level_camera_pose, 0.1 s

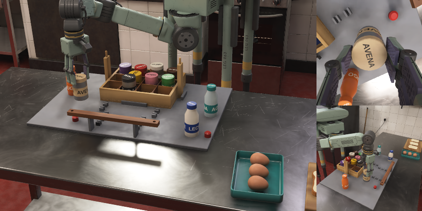R -301 709 1573, -1 100 -1, -74 -1 -67, 50. Base. Camera 1738, -1 47 88, 100 3 0
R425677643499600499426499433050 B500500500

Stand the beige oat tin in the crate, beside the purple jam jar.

R435672651500600500426500433041
